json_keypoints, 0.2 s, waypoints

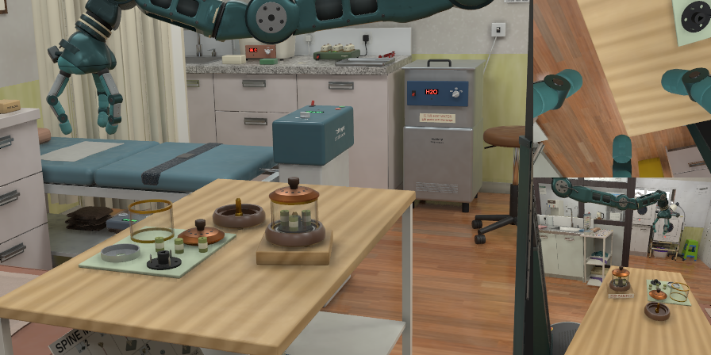R 742 -41 1136, 0 0 -100, -96 -28 0, 75, tips 0 -46 153, 39 23 153, -39 23 153. Base. Camera 553 1439 1385, -8 -97 -24, -100 9 -4
{"arm": {"points": [742.3, -41.1, 1256.5, 787.7, -27.9, 1136.5, 696.8, -54.2, 1136.5], "thumb": [0.0, -45.8, 152.8], "index": [39.4, 22.7, 152.7], "middle": [-39.4, 22.7, 152.7]}, "base": [0.0, 0.0, 0.000]}

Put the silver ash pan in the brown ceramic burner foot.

{"arm": {"points": [741.6, -40.6, 1256.9, 786.8, -27.7, 1137.0, 696.5, -53.8, 1136.9], "thumb": [0.0, -45.6, 152.4], "index": [39.2, 22.8, 152.9], "middle": [-39.2, 22.8, 152.9]}, "base": [16.1, -0.8, -0.099]}
